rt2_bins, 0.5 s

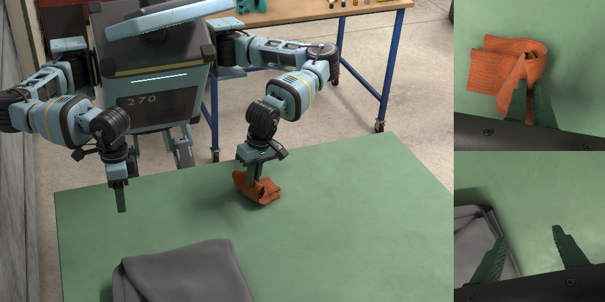R 598 -194 164, 9 -1 -100, -99 6 -9, 61. L 511 186 63, 4 -12 -99, 24 -96 13, 9. Base. Camera 1702 -267 1091, -77 24 -59, 30 95 0

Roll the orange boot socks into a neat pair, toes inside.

0 128 128 128 128 128 128 114 126 142 129 88 118 111 239 128 128 128
